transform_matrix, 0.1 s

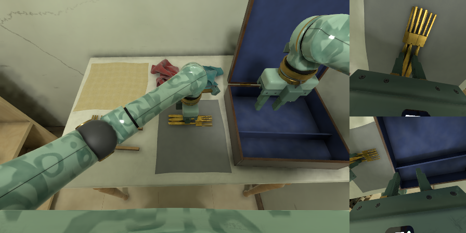R 418 -268 169, 0 0 -100, -1 -100 0, 40. L 469 -48 20, 0 1 -100, -100 -4 0, 20. Base. Head 0 58. Camera 133 0 565, 53 0 -85, 0 -100 0
right matrix: 1.000 -0.008 -0.002 0.418 -0.008 -1.000 0.000 -0.268 -0.002 0.000 -1.000 0.169; gripper: 0.040
left matrix: 0.036 -0.999 0.005 0.469 -0.999 -0.036 0.005 -0.048 -0.005 -0.005 -1.000 0.020; gripper: 0.020
base: 0.000 0.000 0.000
head: 0.001 1.013

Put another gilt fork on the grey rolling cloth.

left matrix: 0.036 -0.999 0.005 0.469 -0.999 -0.036 0.005 -0.047 -0.005 -0.005 -1.000 0.028
